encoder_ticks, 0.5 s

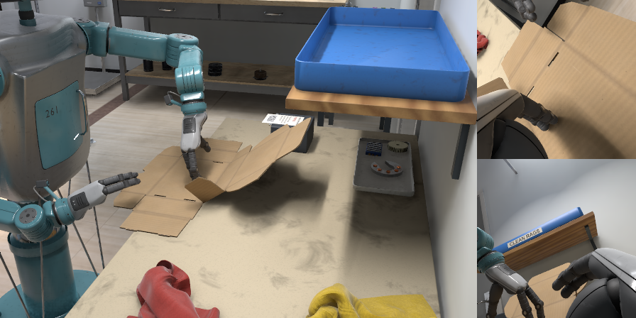R joints -22 1 5 119 121 -40 -57, 385 -124 43, 45 89 -12, 76 -30 58, 71, tips 15 4 124, 21 89 126, 4 90 125. L joints 92 21 -88 93 75 -68 -21, 530 34 37, 23 33 -92, -5 95 32, 96, tips 15 12 123, 21 -103 125, 4 -106 125. Torso joints 229. Base. Camera 932 -1092 621, -23 87 -43, 97 26 -1
1803,2064,2105,3407,3427,1588,1401,71,15,4,124,21,89,126,4,90,125,3096,2291,1050,3104,2899,1273,1806,96,15,12,123,21,-103,125,4,-106,125,229,0,0,2048

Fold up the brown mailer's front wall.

1858,2048,2060,3278,3568,1560,1182,70,15,4,124,21,89,126,4,90,126,3082,2293,1042,3087,2901,1285,1764,96,15,12,124,22,-107,124,5,-106,125,228,0,0,2048
